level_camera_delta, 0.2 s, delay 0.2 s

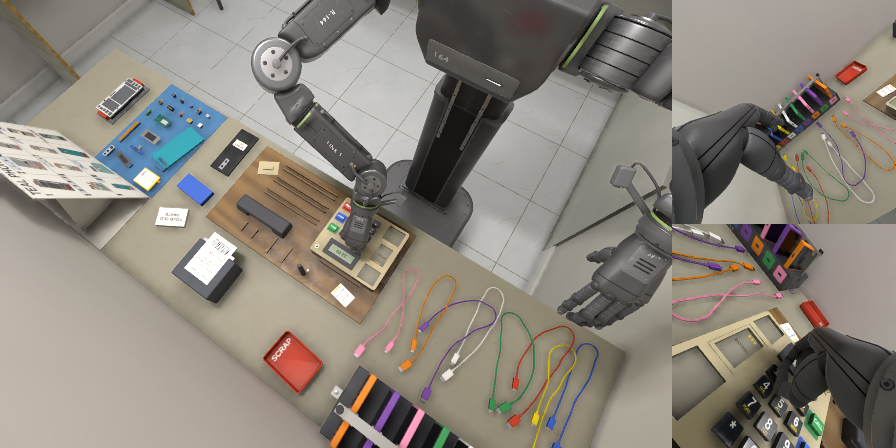R 37 862 274, 0 100 0, -34 0 -94, 0, tips 14 33 90, 16 41 91, 6 37 55, -8 36 48, -19 35 44. L 347 531 104, 0 100 0, 58 0 81, 81, tips 13 10 103, 18 -89 104, 3 -90 105, -11 -90 102, -24 -88 86. Base. Camera 1738, -3 93 36, 100 3 0

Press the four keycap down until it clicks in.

R515516519500499500500t500502499i500499499m500500502r500499502l501499502 L500500501 B500500500
